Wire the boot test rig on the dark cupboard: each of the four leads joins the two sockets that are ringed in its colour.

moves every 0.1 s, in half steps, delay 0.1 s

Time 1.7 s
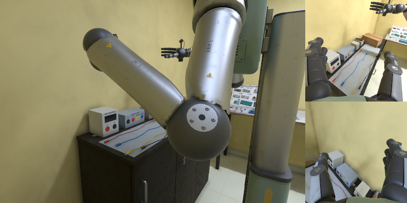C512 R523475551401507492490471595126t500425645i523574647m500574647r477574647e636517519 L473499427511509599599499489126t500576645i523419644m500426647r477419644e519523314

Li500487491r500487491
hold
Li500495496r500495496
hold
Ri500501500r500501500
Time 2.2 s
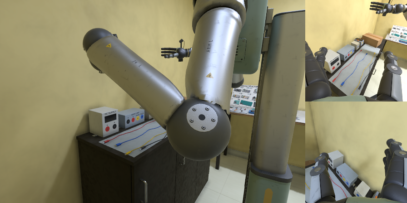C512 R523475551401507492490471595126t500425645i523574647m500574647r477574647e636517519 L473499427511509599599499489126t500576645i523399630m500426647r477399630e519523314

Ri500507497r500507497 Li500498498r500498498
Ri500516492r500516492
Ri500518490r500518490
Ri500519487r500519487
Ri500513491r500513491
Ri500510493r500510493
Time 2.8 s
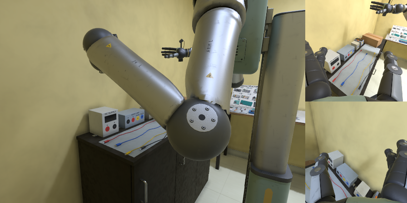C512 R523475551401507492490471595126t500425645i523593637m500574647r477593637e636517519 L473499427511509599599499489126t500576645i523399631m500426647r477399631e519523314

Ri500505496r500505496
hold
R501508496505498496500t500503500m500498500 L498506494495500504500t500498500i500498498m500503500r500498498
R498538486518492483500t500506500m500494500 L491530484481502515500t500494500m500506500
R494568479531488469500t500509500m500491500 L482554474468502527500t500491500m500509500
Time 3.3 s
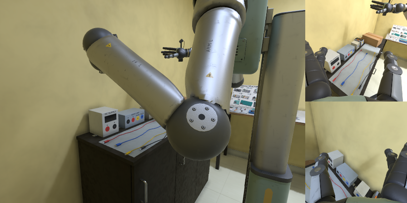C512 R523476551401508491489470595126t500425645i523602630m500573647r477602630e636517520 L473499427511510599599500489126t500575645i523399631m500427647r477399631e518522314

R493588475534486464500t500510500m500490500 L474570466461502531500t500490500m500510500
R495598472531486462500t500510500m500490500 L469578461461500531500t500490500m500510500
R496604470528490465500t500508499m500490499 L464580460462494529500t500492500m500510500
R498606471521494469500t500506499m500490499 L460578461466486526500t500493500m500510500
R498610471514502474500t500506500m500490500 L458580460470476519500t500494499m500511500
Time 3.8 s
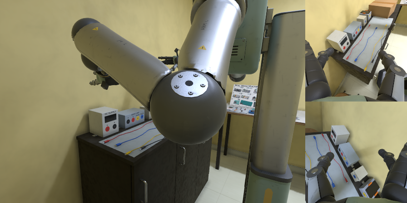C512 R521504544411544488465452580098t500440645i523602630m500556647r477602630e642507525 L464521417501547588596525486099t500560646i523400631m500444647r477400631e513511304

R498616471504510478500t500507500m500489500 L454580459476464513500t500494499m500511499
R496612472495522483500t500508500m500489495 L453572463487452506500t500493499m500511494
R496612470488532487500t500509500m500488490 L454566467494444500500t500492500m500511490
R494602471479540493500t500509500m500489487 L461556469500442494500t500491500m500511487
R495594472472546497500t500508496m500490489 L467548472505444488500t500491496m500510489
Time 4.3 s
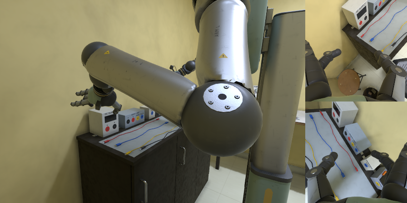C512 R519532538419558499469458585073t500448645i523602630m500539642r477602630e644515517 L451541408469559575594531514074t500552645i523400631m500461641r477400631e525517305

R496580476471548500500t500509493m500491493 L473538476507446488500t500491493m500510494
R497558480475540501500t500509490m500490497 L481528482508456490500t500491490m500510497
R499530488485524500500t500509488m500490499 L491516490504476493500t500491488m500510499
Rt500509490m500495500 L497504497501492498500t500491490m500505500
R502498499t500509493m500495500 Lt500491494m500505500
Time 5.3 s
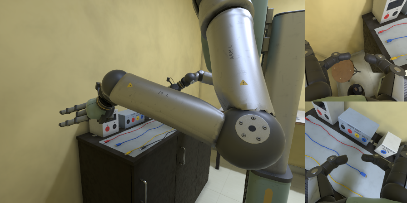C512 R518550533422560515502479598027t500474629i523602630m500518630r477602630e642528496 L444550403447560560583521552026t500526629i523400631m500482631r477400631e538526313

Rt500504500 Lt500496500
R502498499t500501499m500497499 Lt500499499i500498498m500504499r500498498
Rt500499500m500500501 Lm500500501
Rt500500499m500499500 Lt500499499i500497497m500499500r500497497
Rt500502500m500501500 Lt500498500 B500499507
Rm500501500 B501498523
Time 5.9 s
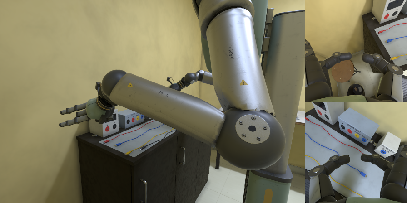C512 R518550533422560515502479598021t500478629i523602630m500517631r477602630e641528497 L444550403447560560583521553021t500521629i523400632m500482631r477400632e539526313

Lt500499500 B502497540
B503496551
B503496552
B503497544
B502498528
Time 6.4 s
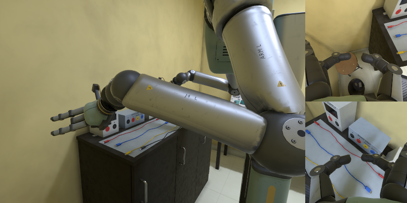C512 R501550523420560503488479597020t500480629i523602630m500518630r477602630e628528505 L446550384439560551574520564020t500520629i523400632m500482631r477400632e552526310

hold
hold
hold
hold
hold
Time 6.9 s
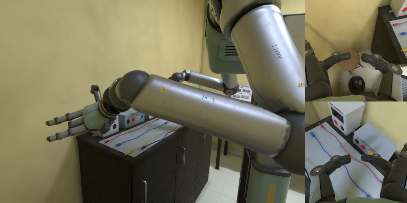C512 R495550520420560499483479596020t500480629i523602630m500518630r477602630e624528508 L447550378437560548571521567020t500520629i523400632m500482631r477400632e557526309

R487510475501494498500t500499500m500502500
R471522446501488496500t500498500
R457532427502484493500m500502500
R453536418504480493500
R450536414504476491500
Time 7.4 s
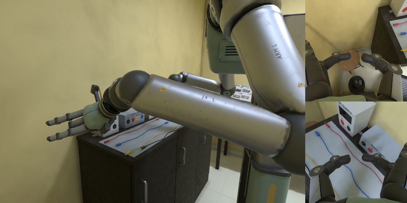C512 R488556508423564493474479594023t500479629i523602630m500520631r477602630e614532507 L447550378437560548571521567020t500520629i523400632m500482631r477400632e557526309

R450536414503474489500
R452536416505472488500
R452536416505470488500
R450536414503470489500
R450536414503472489500
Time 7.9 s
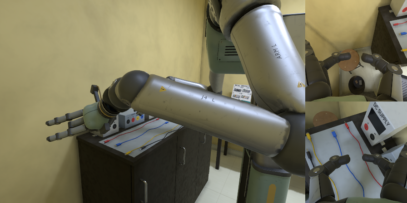C512 R475565487433571479451479584024t500478629i523602630m500520631r477602630e596536508 L447550378437560548571521567020t500520629i523400632m500482631r477400632e557526309

R452540416505472488500
R454546421503472489500
R460560430504474491500
R468572442504478493500
R480574464502486493500
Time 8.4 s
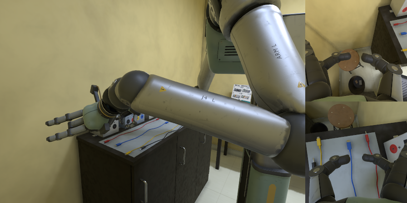C512 R461578464448578465428482567024t500478629i523602630m500520631r477602630e572537502 L447551378437560548571520567020t500520629i523400632m500482631r477400632e557526309

R491568482501490496500
R499538496
R502512499
hold
hold
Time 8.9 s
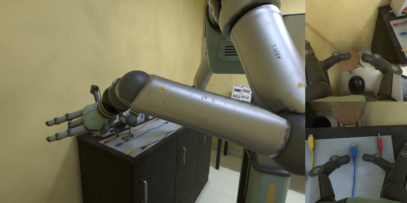C512 R457592459454580462422484561024t500478629i523602630m500520631r477602630e566537499 L447550378437560548571520567020t500520629i523400632m500482631r477400632e557526309

R504522499
R504544499500498500500
R504542501
R502526501
R502514501t500499501
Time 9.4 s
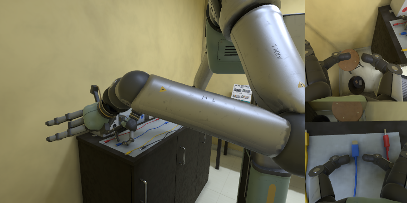C512 R458599458454580462422484560024t500479628i523602630m500520631r477602630e566537499 L447551378437560548571520567020t500520629i523400632m500482631r477400632e557526309

hold
Rt500498503
R502510506t500497504
hold
Rt500496505
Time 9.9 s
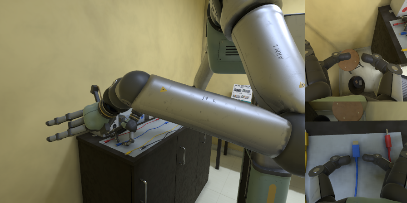C512 R458599458455580461422485560023t500480626i523602630m500520631r477602630e566537498 L447550378437560548571520567020t500520629i523400632m500482631r477400632e557526309

R503508503t500496505
R503508503t500496505
Rt500496505
Rt500496505
Rt500495505
Rt500498503m500498500
Rt500503502m500495500
Rt500503501
Rt500503501m500495500
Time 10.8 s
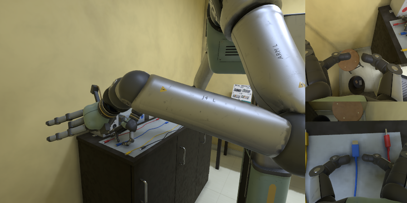C512 R458599458455580461422485560021t500479628i523602630m500518631r477602630e566537498 L447550378437560548571520567020t500520629i523400632m500482631r477400632e557526309

Rt500502501m500495500
Rt500502502m500495500
Rt500502502m500501500
Rt500502502m500502500
Rt500500501i500500499m500495498r500500499
Ri500498501m500493497r500498501
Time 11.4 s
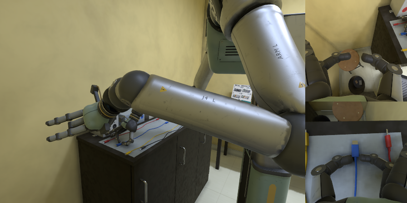C512 R458599458455580461422485560012t500484627i523602630m500514631r477602630e566537498 L447550378437560548571520567020t500520629i523400632m500482631r477400632e557526309

Ri500498502r500498502
Rt500501500i500499501r500499501
Rm500495498
hold
Ri500499500r500499500
R504506505
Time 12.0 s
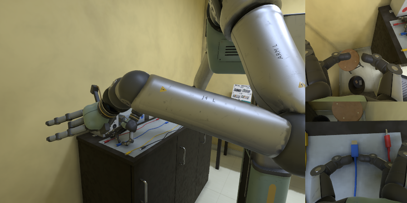C512 R457599458454580461422484560011t500483627i523597634m500512630r477597634e566537498 L447550378437560548571520567020t500520629i523400632m500482631r477400632e557526309

R504500505i500501499r500501499
R504492505i500499500r500499500
R503484503t500503500i500499501r500499501
R502476501501502502500t500504499m500495498
R505462503500506500500t500505498i500499501m500494498r500499501
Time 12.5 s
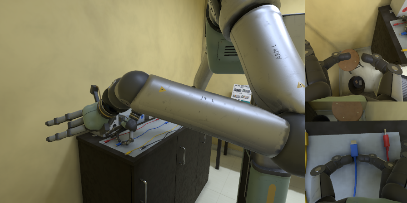C512 R457598458454580462422484560010t500483628i523596635m500511630r477596635e566537499 L447551378437560548571520567020t500520629i523400632m500482631r477400632e557526309

R509446510498512501500t500506497i500496503m500493497r500496503
R522442535498520501500t500506497i500495503m500491496r500495503
R538446564498526499500t500507497i500495503m500490495r500495503
R550466584498530499500i500495503m500489494r500495503
R554488591498534499500t500508496m500488494
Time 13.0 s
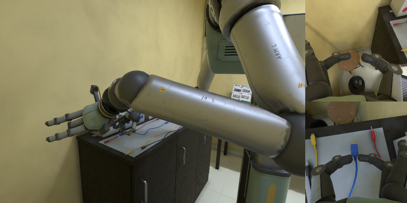C512 R462585466449580468432485572010t500484629i523591638m500511631r477591638e574538501 L447551378437560548571520567020t500520629i523400632m500482631r477400632e557526309

R554498593496536499500m500487493
R552500592496536499500t500509495i500498501r500498501
R551500588498538499500t500510494i500497502m500486491r500497502e568492515
R550500586498538499500i500496503m500485491r500496503
R550500586498538499500i500495503m500484490r500495503
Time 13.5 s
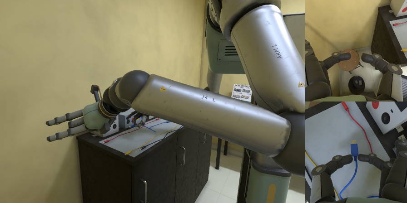C512 R476584491442580484459489591010t500484629i523587640m500511631r477587640e594537505 L447550378437560548571520567020t500520629i523400632m500482631r477400632e557526309

R549498582498538499500t500511493i500495502m500483490r500495502
R547498581498538499500m500483489
R547500582498538499500i500497501r500497501
R547500582498538499500i500497501r500497501
R547498582498538499500e536490496
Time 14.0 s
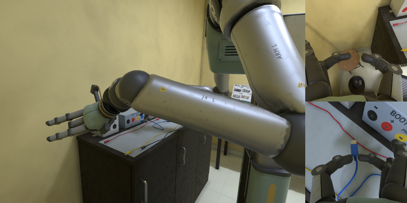C512 R490584515441581503494492600010t500484629i523580643m500511632r477580643e609535505 L447550378437560548571520567020t500520629i523400632m500482631r477400632e557526309

R550498586498540499500i500498501m500483490r500498501e532490497
R548498586498538499500t500512492m500481488e526492495
R549498588498538499500t500511493m500483490e519496495
R551498590498538499500e516496498
R552498592499536498500e511496501
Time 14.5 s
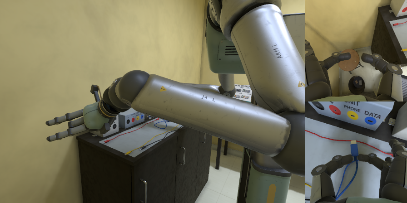C512 R503584539447582521530495595009t500484629i523578645m500511632r477578645e617533503 L447550378437560548571521567020t500520629i523400632m500482631r477400632e557526309

R552500593499534498500m500483489e505496505
R545506596498532499500e497496511
R532512593498528499500
R508520575499518498500t500512492m500481488
R489526551500512500500t500511493m500483489
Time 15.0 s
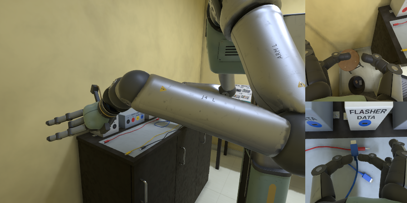C512 R515585564456584534558497582009t500484629i523578645m500511632r477578645e617532505 L447550378437560548571521567020t500520629i523400632m500482631r477400632e557526309

R488516524t500513491m500480486
R497504505t500515490m500477484
R502498499502500499500i500499501r500499501
Rt500512493i500498501m500482489r500498501
Rt500511493i500499501m500483489r500499501
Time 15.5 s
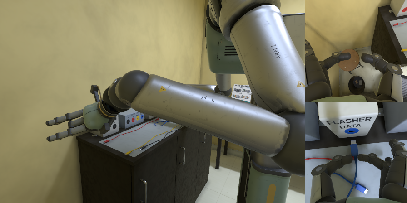C512 R513589572459584536562497579009t500484629i523578645m500511632r477578645e613532508 L447550378437560548571521567020t500520629i523400632m500482631r477400632e557526309

R501498498
hold
R498498501502502499500
R491496505508504500500
R487496506513504501500
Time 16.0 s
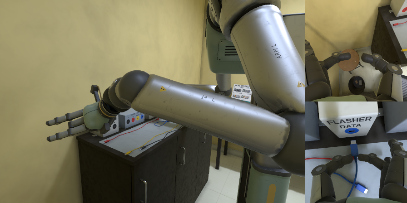C512 R513589572459584537562496578009t500484629i523577646m500511632r477577646e613532508 L447550378437560548571521567020t500520629i523400632m500482631r477400632e557526309

R486496504513506503500
R490496503511506501500
hold
R500498500502500501500
hold
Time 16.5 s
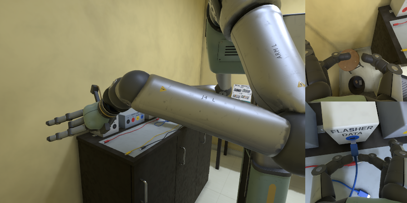C512 R510589573460580546566490575009t500484629i523577646m500511632r477577646e614531510 L447550378437560548571521567020t500520629i523400632m500482631r477400632e557526309

hold
hold
R498500501
R497500503
R495498504
R495498504
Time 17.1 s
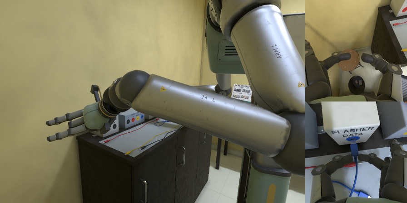C512 R509589573460579546565490575009t500484629i523577646m500511632r477577646e613531510 L447550378437560548571521567020t500520629i523400632m500482631r477400632e557526309

R495498504
hold
Rt500512492i500501499m500481487r500501499
Rm500482488
Rm500481487
R501498502t500515490m500477483
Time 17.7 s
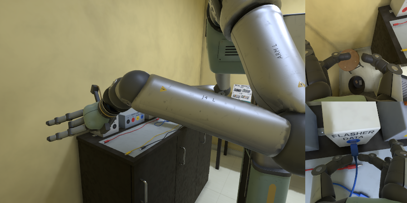C512 R508589574460579546565490575009t500484629i523577645m500511632r477577645e612531510 L447550378437560548571521567020t500520629i523400632m500482631r477400632e557526309

R499498502t500517488m500474480
R495498505498500501500t500519486m500471476
R493498506t500520485m500469473
R493498506t500521484m500468471
R491498506
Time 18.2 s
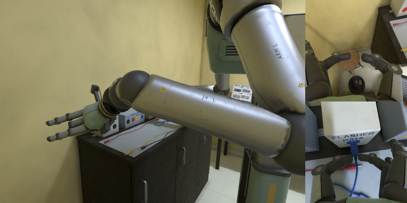C512 R508589574460580545565490575009t500484629i523578645m500511632r477578645e611532510 L448550378437560548571521567020t500520629i523400632m500482631r477400632e557526309

R490498509499500502500
R488498509
R490498509
hold
hold
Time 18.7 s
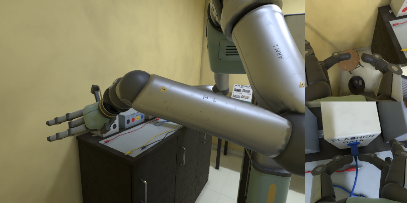C512 R507589575460580544565491575009t500485629i523578645m500512632r477578645e610532510 L448550378437560548571521567020t500520629i523400632m500482631r477400632e557526309

hold
R495496504
R501498502
R502498499
R503498497
hold
Rt500520485i500499500m500469473r500499500
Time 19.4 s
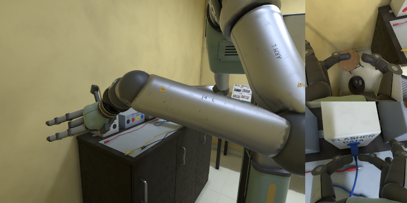C512 R507589575459580545565491575009t500485629i523578645m500511632r477578645e610532510 L447550378437560548571521567020t500520629i523400632m500482631r477400632e557526309

Rt500517488i500497501m500473479r500497501
Rt500513491i500494502m500477484r500494502
Rt500509494i500497502m500484490r500497502 L502498493t500501500m500499500
Rt500503498i500501500m500494497r500501500 L503498472500494500500
R503496495t500499500i500503499m500500501r500503499 L502500446500488500500
R509478481500498500500m500501500e514498498 L502500423500482500500
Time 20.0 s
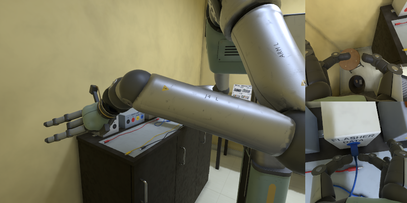C512 R507589575459580545565491575009t500484629i523574646m500511633r477574646e610532510 L447550374435561546569520570022t500521629i523400632m500481631r477400632e558525308

R510460460500496500500t500499500i500502499r500502499e523498492 L501498411500476500500
R495456437502486501500t500497500i500510495m500504499r500510495e519500486 L501498406501472502500
R474466420502476501500t500495500i500514493m500507498r500514493e513500486 L501498406501470502500
R462480413502472501500t500496500i500514492r500514492e504500493 L499500407500470500500
R453488411502472501500t500499500i500513491m500503499r500513491e498502499 L498500409500474500500
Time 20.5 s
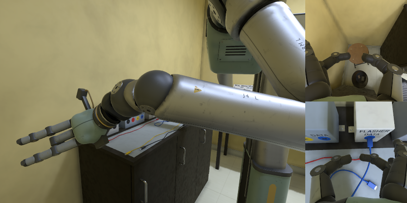C512 R504580560453579540555490583017t500481629i523586641m500516631r477586641e615532507 L447550349426560530550520584022t500521629i523400632m500481631r477400632e570523308

R453494411502474501500i500511492r500511492e492504500 L499500421500482500500
R454496413502478501500i500508494r500508494e490504501 L499498436500488500500
R454496413503480503500i500505496r500505496e484504502 L500498463
R451496412505482503500i500504497r500504497e480504503
R449494412505488503500e471506508
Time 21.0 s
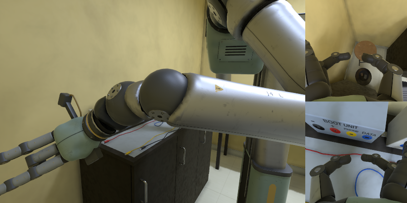C512 R491579535444577531536488593020t500481629i523600631m500518631r477600631e613533507 L446551333423560520539520590022t500521629i523400632m500481631r477400632e575520307

R447494413503492503500i500502498r500502498e459506511
R444496418503496503500e446506515
R441496419505500503500e429504519
R439494421505504503500i500501500r500501500e410500520
R439494421505508503500e392498515
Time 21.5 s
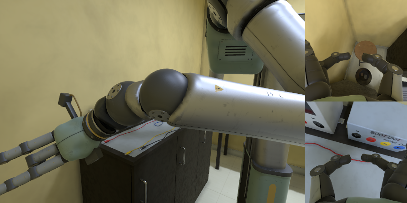C512 R474577512441574532532486594019t500481629i523602629m500518631r477602629e599534511 L446551333423560520539520590022t500521629i523400632m500481631r477400632e575520307

R439494421505512503500e373492506
R439496419503516503500e359486493
R439500419503520503500
R441510421505522503500
R449532427504524501500
